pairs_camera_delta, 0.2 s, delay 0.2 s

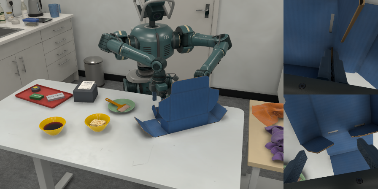R 85 43 1430, 1 89 45, 34 42 -84, 98. L 321 104 1491, 7 95 29, 96 -15 25, 2. Base. Camera 811, -2 -89 -46

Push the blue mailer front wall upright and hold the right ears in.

R: position x=-10 y=+14 z=+21 rotation rx=+0.7 ry=-1.3 rz=-0.7 grip=+1 | L: position x=-1 y=+9 z=+8 rotation rx=+1.5 ry=+0.4 rz=+0.0 grip=-2 | base forward=+0 left=+0 turn_left=+0.0
